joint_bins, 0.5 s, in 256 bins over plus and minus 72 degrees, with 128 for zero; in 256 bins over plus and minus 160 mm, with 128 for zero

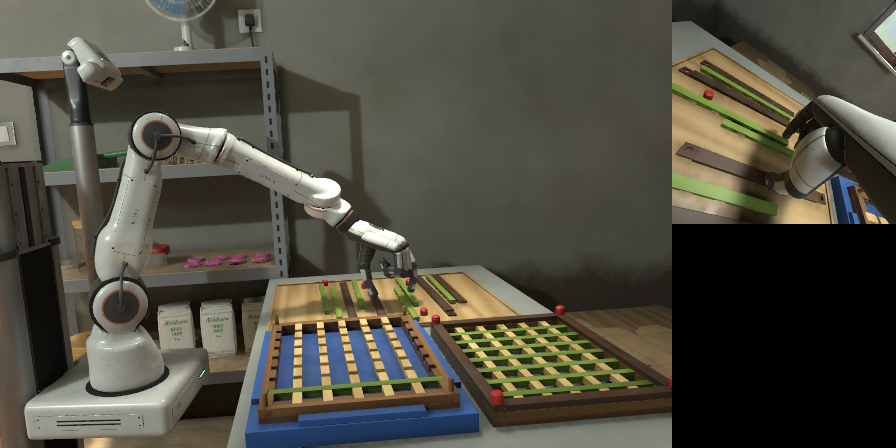R joints -28 11 108 -52 33 55, 650 246 812, 11 1 -99, 99 -3 11, 48, tips 21 19 176, 22 114 178, 9 62 105, -14 57 94, -30 55 85. Torso joints 291. Base. Camera 593 -1077 1171, -6 99 -14, 100 5 -6

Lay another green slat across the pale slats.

127 127 128 129 129 126 80 128 131 124 128 123 120 128 128 128 128 128 128 128 128 128 128 128 128 128
